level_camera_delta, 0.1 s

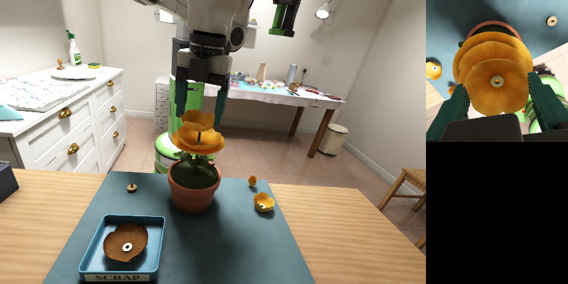R -8 159 410, -1 100 0, -97 -1 24, 73. Camera 410, 7 47 88, 99 -14 0

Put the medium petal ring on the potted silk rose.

R506501499500500500497
